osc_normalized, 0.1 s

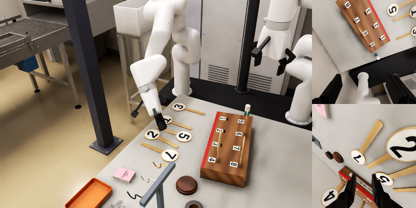R 588 -187 918, 30 53 -79, -78 -34 -52, 34. L 383 170 1158, 1 -2 -100, -43 -90 1, 89. Camera 1354 257 1628, -71 -43 -56, -48 87 -6

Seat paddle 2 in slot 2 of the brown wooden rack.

[-0.009, -0.022, -0.014, -0.001, 0.087, -0.082, 0.23, 0.000, 0.000, 0.000, 0.000, 0.000, 0.000, -1.00]
